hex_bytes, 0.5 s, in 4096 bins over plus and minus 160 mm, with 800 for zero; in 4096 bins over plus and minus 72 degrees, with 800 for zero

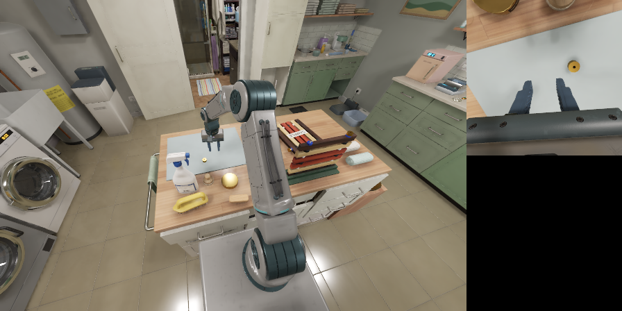R -105 621 609, 0 100 -1, -100 -1 -10, 36. Base. Head -14 48. Camera 726, 0 74 67, 100 0 0

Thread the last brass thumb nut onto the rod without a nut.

7F3B0699E8017FF710AB1800800800800800
